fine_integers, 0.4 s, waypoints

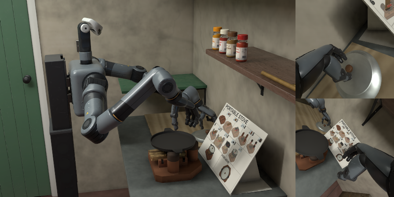R 363 -584 319, 0 0 -100, 93 36 0, 49, tips 17 14 124, 26 79 125, 6 79 125, -15 79 121. L 702 -97 69, 1 0 -100, -89 46 -1, 47, tips 17 -15 124, 26 -79 125, 6 -78 125, -13 -40 66. Base. Camera -93 -1798 845, 24 92 -31, 97 -26 -3
36327,-58395,31890,-17696,-25929,-9,4877,1701,1403,12361,2649,7921,12480,560,7938,12498,-1546,7905,12123,70158,-9681,6926,-16292,26795,-54,4729,1693,-1481,12382,2644,-7877,12487,560,-7843,12466,-1312,-4034,6617,0,0,0

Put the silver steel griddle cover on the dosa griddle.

36328,-58416,31877,-17698,-25927,-9,4896,1697,1383,12360,2688,7939,12478,560,7943,12494,-1550,7897,12119,70227,-9574,5213,-16297,26720,-36,2594,1742,-2650,12256,2579,-7206,12403,560,-7196,12382,-1334,-4058,6604,4,-1,3
